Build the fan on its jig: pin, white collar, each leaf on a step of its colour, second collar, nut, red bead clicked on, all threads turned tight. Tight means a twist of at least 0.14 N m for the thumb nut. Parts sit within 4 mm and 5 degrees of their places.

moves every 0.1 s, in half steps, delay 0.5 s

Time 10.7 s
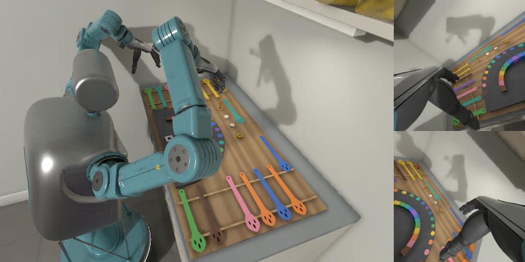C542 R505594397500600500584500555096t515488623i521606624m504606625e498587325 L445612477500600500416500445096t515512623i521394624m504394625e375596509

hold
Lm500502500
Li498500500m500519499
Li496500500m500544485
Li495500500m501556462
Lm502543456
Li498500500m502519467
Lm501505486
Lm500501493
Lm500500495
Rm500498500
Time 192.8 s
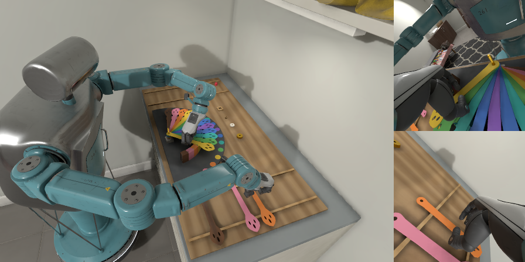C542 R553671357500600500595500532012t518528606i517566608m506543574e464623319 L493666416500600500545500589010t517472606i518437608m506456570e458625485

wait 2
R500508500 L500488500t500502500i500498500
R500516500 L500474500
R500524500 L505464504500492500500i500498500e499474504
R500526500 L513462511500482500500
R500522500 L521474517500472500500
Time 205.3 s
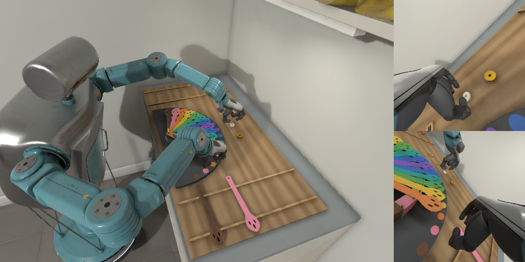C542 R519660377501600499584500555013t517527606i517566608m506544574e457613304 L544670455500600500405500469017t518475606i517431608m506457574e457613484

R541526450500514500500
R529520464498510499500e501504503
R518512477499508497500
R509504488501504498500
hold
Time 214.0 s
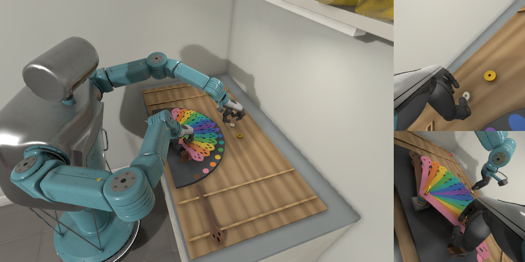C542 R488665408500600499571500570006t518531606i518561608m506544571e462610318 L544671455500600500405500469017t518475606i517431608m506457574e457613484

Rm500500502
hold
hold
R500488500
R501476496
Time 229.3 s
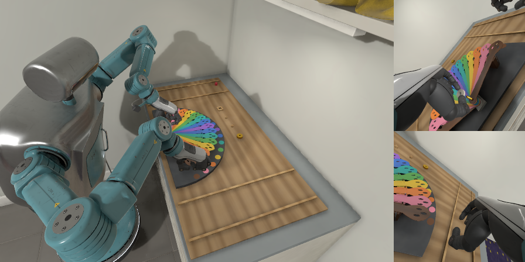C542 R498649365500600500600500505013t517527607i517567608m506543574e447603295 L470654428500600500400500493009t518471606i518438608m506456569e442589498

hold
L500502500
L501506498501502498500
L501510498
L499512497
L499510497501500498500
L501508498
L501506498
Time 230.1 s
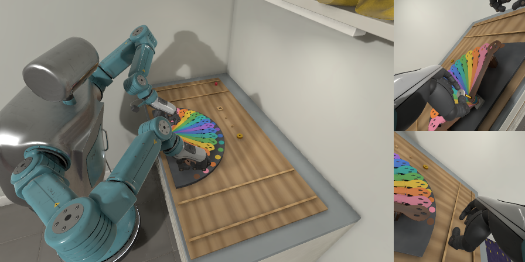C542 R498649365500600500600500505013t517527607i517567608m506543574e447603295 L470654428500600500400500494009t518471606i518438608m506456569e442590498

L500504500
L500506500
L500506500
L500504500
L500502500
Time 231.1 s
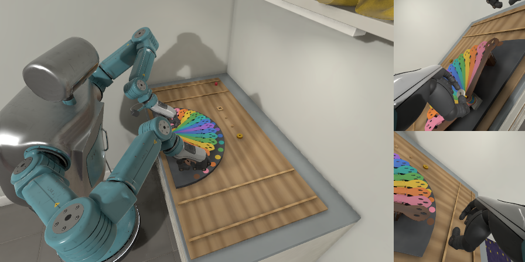C542 R498649365500600500600500505013t517527607i517567608m506543574e447604295 L470658427501600501400501494009t518471606i518438608m506456569e444591497

L500520500
L500522500
L500518500
L500512500501500498500
L500506500
Lt499499500i500503499
Lt500499500i500501500
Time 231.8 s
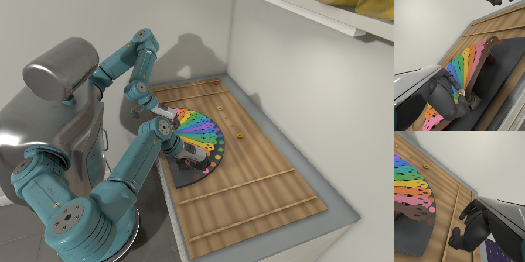C542 R498649365500600500600500505013t517527607i517567608m506543574e447604295 L470661427501600501400501494009t518471606i518438608m506456569e445593496

Lt500501500i500499500
Lt500502500i500498500
Lt500503500i500497500
Lt499505501i499493500m500500502
Lt499503500m500500504
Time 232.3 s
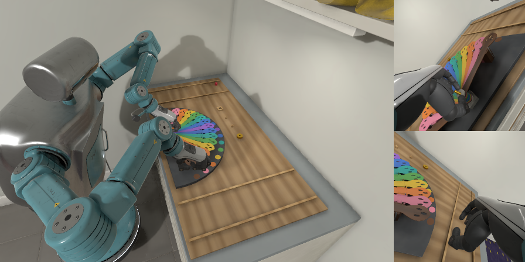C542 R498649365500600500600500505013t517527607i517567608m506543574e447603295 L470663427502600501400502494009t517471607i518438608m506456569e446594496

Lt500502500m500500504
Lm500500503
Lm500500502
hold
hold
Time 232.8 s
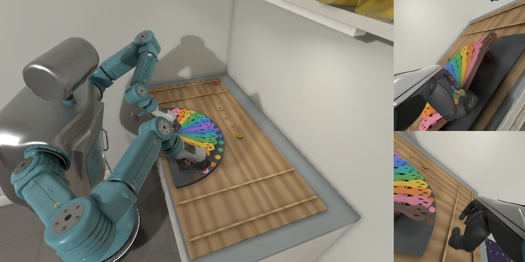C542 R498649365500600500600500505013t517527607i517567608m506543574e447604295 L470663427502600501400502494015t517475607i517433608m506457569e446594496

L500488500t500503500i500497500m500500501
L500472500
L502450501
L510434502e475468509
L543446504499502502500e480480512
L581466508499504502500
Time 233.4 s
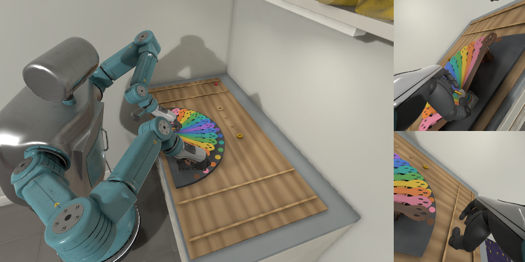C542 R498649365500600500600500505013t517527607i517567608m506543574e447604295 L470662427502600501400502494018t517476607i517430608m506457574e445594496

L604488514500506500500t499500500
L609498513500506500500
L610502511500504500500e522526489
L611504512500504500500e523520479
L611504512498506499500e524522477
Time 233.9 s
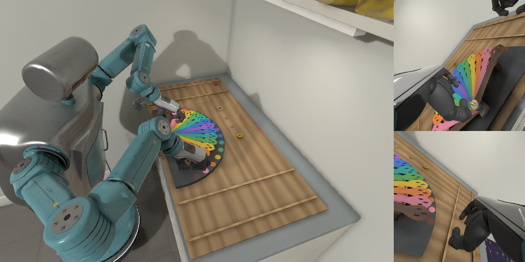C542 R497649365500600500600500505013t517527607i517567608m506543574e447603295 L476650428502600501400502495022t517479607i517428608m506457574e441589498

L610504511499506497500e526522472
L610504511501506498500
L612504510
L610508511498504499500
L606520510498506499500
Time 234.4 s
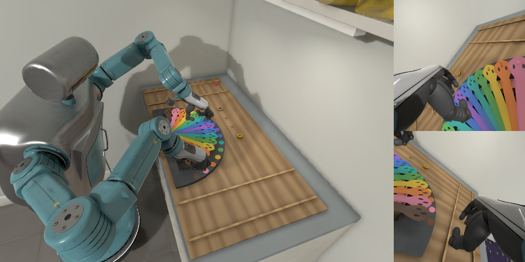C542 R498649365500600500600500505013t517527607i517567608m506543574e447603295 L508649431500600501400500500022t516479607i517428608m506457574e447596495

L591548508
L573574505501504498500
L551582503e518552454
L532576500
L520556499
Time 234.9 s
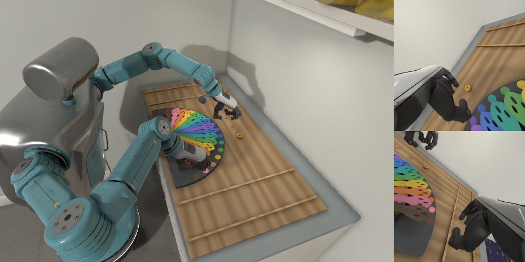C542 R498649365500600499600500505013t517527607i517567608m506543574e447603295 L535651434499600500400499504022t516479607i517428608m506457574e454603485

L511538500
L506520500
hold
hold
hold
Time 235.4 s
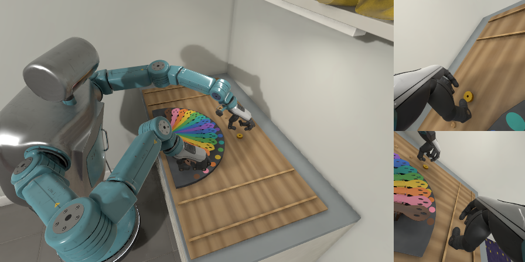C542 R498649365500600500600500505013t517527607i517567608m506543574e447604295 L549669435499600500400499507022t516479607i517428608m506457574e460617471

hold
L500508500
L498516499
L498524499
L500526500
L500522500
L500514500
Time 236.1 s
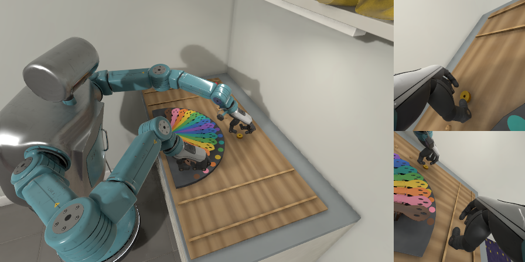C542 R498649365500600500600500505013t517527607i517567608m506543574e447604295 L551672435500600500400500507022t516479607i517428608m506457574e461620469

L499508502
hold
L500500500
Lt501497500i500503500
Lt501495500i500505500
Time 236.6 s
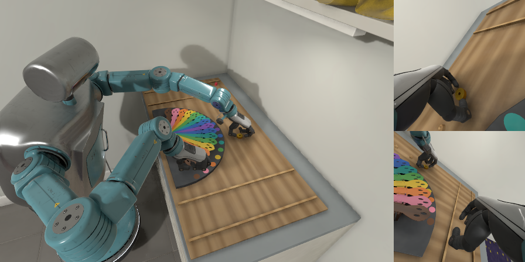C542 R498649365500600500600500505013t517527607i517567608m506543574e447604295 L550678435500600500400500507022t516479607i517428608m506457574e461623469

Li501505500
Li501505500
Lt500498500i501505500
Li500505500
Lt500500499i500501500
Li500502499m500500499
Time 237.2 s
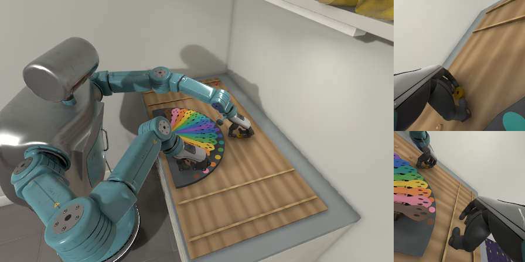C542 R498649365500600500600500505013t517527607i517567608m506543574e447604295 L550679436500600500400500507019t517476607i517430608m506457574e461623470

Lt500498498i500503498m500500497
hold
Lt501496499i501504498m500500497
Lt500497500m500500497
Lm500500497
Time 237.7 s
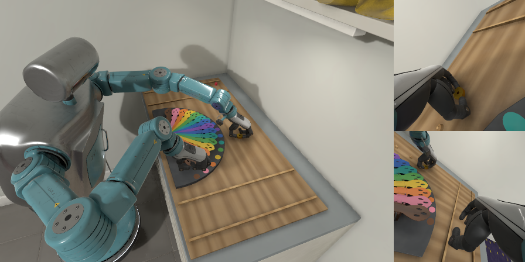C542 R498649365500600500600500505013t517527607i517567608m506543574e447604295 L550679436500600500400500507013t517474607i518436608m506457574e461623470

L500498500m500500497
L500488500m500500497
L500476500
L496458500m500500497
L486442499
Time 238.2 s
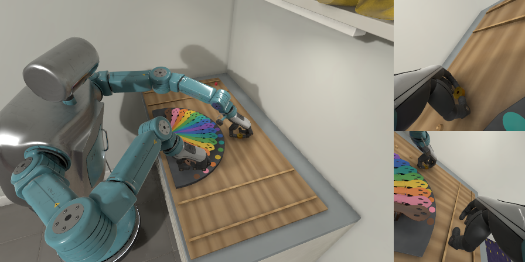C542 R498649365500600500600500505013t517527607i517567608m506543574e447604295 L550679436500600500400500507012t518473606i518436608m506457570e461623470

L463432496e487444542
L436434492500498500500e477434562
L419442493500496500500e471436568
L410452492499496502500
L405462490499496502500
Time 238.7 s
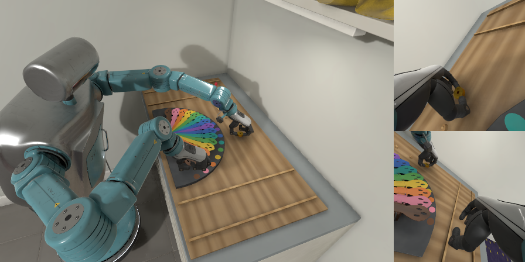C542 R498649365500600500600500505013t517527607i517567608m506543574e447604295 L550672435500600500400500507012t517472607i518436608m507457566e460619472

L401472489499496502500
L399482488499494502500e469464541
L399490490
L397496489501496503500
L397500489501494503500
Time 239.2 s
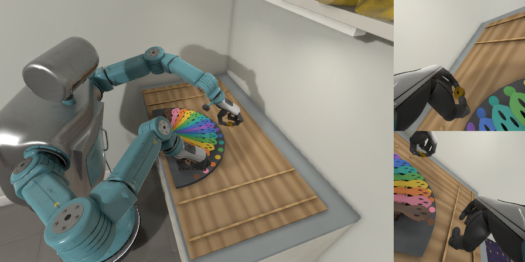C542 R498649365500600500600500505013t517527607i517567608m506543574e447603295 L531657434501600500400501504011t517472607i518436608m507457565e453604488

L397502487499494502500e480476513
L399502488499496502500
L401502489501496503500
L409502490501496503500
L424502491499496502500
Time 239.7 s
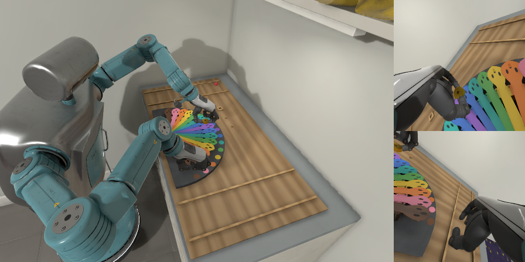C542 R498649365500600500600500505013t517527607i517567608m506543574e447603295 L504653431501600500400501500011t517472607i518436608m507457565e446597498

L438502493e493482491
L457500496499498502500
L471500497
hold
L496500499
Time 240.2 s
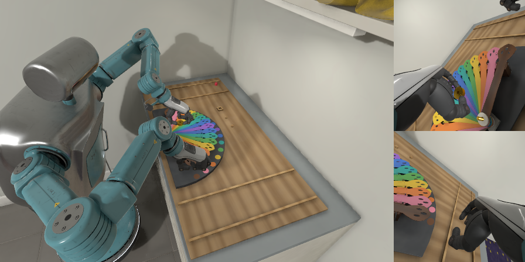C542 R498649365500600500600500505013t517527607i517567608m506543574e447603295 L479653428501600500400501496011t517472607i518436608m507457565e442592499

hold
hold
hold
hold
hold
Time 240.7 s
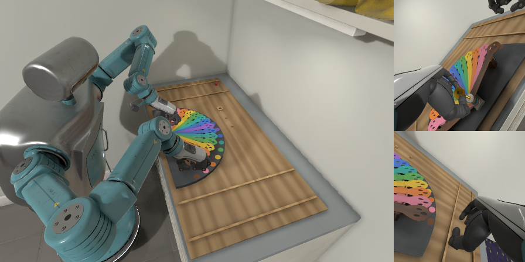C542 R498649365500600500600500505013t517527607i517567608m506543574e447603295 L470654428500600500400500495011t517472607i518436608m507457565e441590498

L500504500502500501500
L500506500
L501510498504500501500
L501512498503500503500
L499510497503500503500
L498506499
L500504500
L500506500
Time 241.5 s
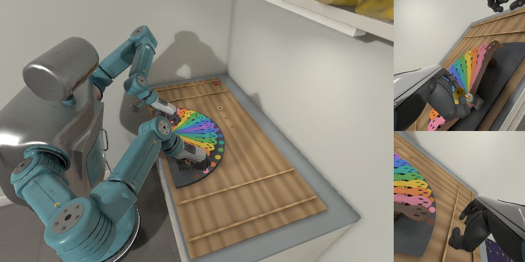C542 R498649365500600500600500505013t517527607i517567608m506543574e447603295 L470655427500600501400500495011t517472607i518436608m507457565e442590498

L500506500
L500506500
L500504500
hold
hold
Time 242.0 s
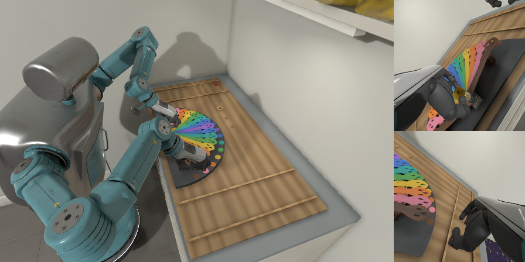C542 R498649365500600500600500505013t517527607i517567608m506543574e447603295 L470657427498600502400498494011t517472607i518436608m507457565e443591496

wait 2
L500504500t500496497i501506498m500499499
L499508502499500497500
L499512502497500497500
L499512502m500499499
L500512500498500499500
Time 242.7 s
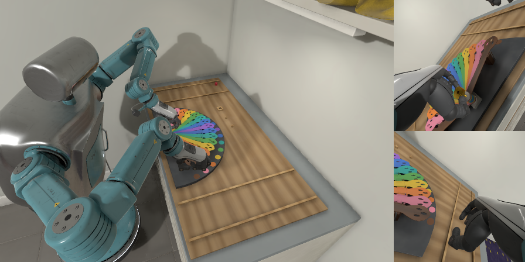C542 R498649365500600500600500505013t517527607i517567608m506543574e447603295 L470658427498600502400498495011t517472607i518436608m507457565e444591496

L500508500498500499500
hold
L500500500498506499500
L502500501500542500500
L503500499500582500500e461528577
